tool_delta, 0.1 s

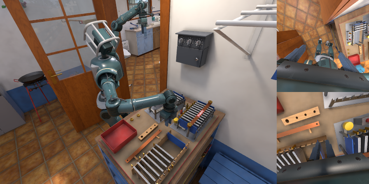R 131 645 563, 0 100 1, 77 -1 64, 19. L 29 235 1233, 0 100 0, 14 0 -99, 110. Base. Camera 1683, -5 57 82, 100 9 0

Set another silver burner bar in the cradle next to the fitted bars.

R471454505500500498500 B500500500
